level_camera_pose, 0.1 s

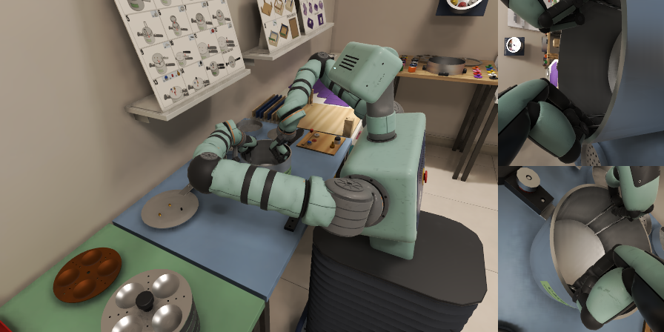R 89 573 849, 28 93 -22, -65 36 68, 0, tips 17 37 68, 14 41 105, 5 37 63. L -42 571 937, -23 84 50, -87 5 -48, 0, tips 17 -38 67, 14 -42 105, 5 -37 63. Base. Camera 685, -3 56 83, 100 5 0
R522643462528593478435536568000t500500500i500500500m500500500 L490643484477584550413505452000t500500500i500500500m500500500 B500500500

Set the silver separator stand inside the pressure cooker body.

R522644462528593478436536568000t501501501i499503501 L489644484478584550413506452000t500501501i500501500
